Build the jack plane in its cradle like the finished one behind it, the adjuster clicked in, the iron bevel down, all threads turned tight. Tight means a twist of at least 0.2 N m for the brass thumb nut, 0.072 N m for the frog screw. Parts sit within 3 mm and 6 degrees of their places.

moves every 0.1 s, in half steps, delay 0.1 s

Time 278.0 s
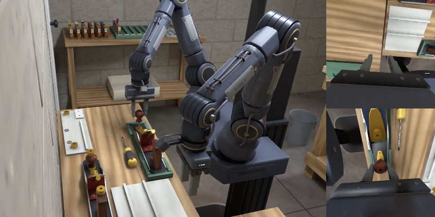C528 R483669547500600500405500470038e513557598 L523648419499600500470500595047e576553464

R502540500500500502490
R502526500500500500490
R502510500500500500490
hold
hold
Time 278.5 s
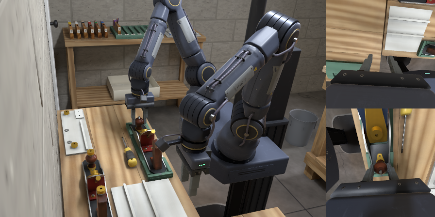C528 R483676547500600500405500470036e507560594 L523648419499600500470500595047e576553464

hold
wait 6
R501500502500500500516
hold
hold
hold
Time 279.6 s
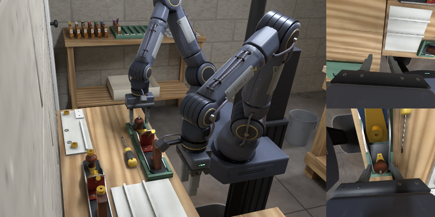C528 R483676547500600500405500470052e507560594 L523648419499600500470500595047e576553464

R500486500
R500462500
R491442502
R477438503
R451444501500498500490
R422454500
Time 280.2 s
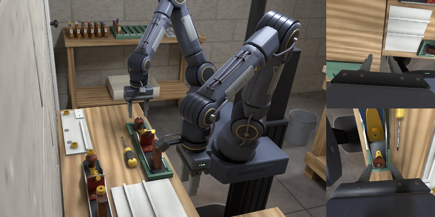C528 R481667547500600500405500470052e512558598 L523648420499600500470500595047e576553464

R403470502500500500482
R397484503500500500500
R394496504500500500474
R397506503
R392518504500498502466
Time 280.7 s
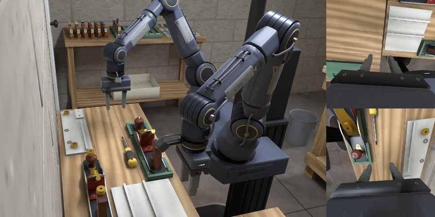C528 R457660547501600500405501469052e503562596 L523648419499600500470500595047e576553464

R395528502
R405540502500500502482
R416554501500500502500
R434558501
R454556502
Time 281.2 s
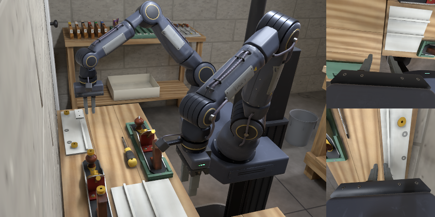C528 R431668547501600500405501469016e487575590 L523648419499600500470500595047e576553464

R475540502
hold
R500502500
R502498500
hold
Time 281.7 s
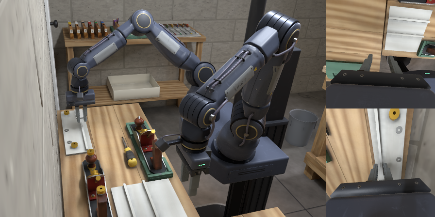C528 R424677547500600500405500468016e481582588 L523648420499600500470500595047e576553464

R502510500
R500530498
R500542498
R500540500
R501524502
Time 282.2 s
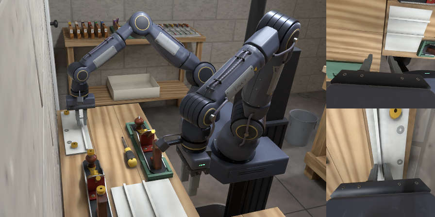C528 R424682546500600500405500468016e479584587 L523649419499600500470500595047e576553464

R501510502
R502500500
hold
R502498500500500500494
hold
hold
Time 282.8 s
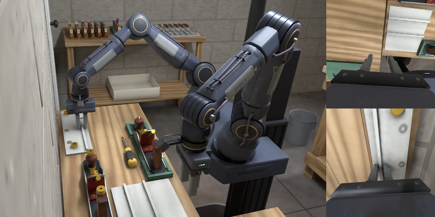C528 R424686547500600500405500468016e478586586 L523648419499600500470500595047e576553464

hold
R502498500500500500497
hold
hold
hold
R502498500500500500497
R502498500500500500504
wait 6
R511498505
